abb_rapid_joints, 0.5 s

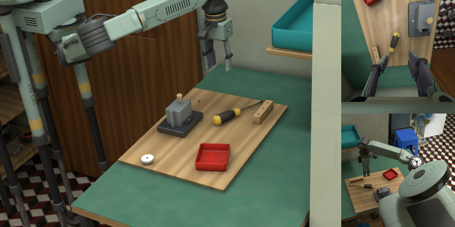R joints 38 115 -81 89 -65 98 150, 733 97 208, 0 0 -100, -100 10 0, 52. Torso joints 610. Base. Camera 1503 -1283 1008, -49 70 -52, 85 52 -11
MoveAbsJ [38.3,115.2,-81.3,89.0,-64.7,98.4,150.0], vmax, fine, tool0;
g_MoveTo 51.8;
Set_torso [609.9];
Set_base [0.0,0.0,0.0];

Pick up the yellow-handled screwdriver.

MoveAbsJ [35.4,111.8,-90.3,89.0,-68.4,90.2,167.7], vmax, fine, tool0;
Set_base [-0.1,-0.2,0.0];
